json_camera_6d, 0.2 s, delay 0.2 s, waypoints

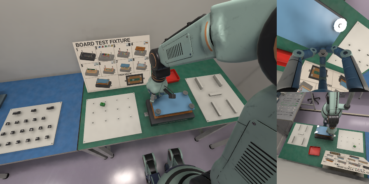R 83 25 618, 0 57 82, -99 11 -8, 20, tips 0 -18 146, 16 8 146, -16 9 145. Base. Head -10 56. Camera 643, 0 -56 -83
{"arm": {"position": [0.083, 0.025, 0.618], "rotation": [0.133, 0.816, -0.562, -0.991, 0.109, -0.076], "gripper": 0.020, "thumb": [0.000, -0.018, 0.146], "index": [0.016, 0.008, 0.146], "middle": [-0.016, 0.009, 0.145]}, "base": [0.000, 0.000, 0.000], "head": [-0.175, 0.976]}

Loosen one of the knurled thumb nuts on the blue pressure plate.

{"arm": {"position": [0.083, 0.024, 0.617], "rotation": [0.888, 0.377, -0.262, -0.459, 0.733, -0.502], "gripper": 0.005, "thumb": [0.000, 0.002, 0.136], "index": [-0.008, -0.005, 0.130], "middle": [0.007, -0.003, 0.130]}, "base": [-0.001, 0.000, 0.000], "head": [-0.174, 0.976]}
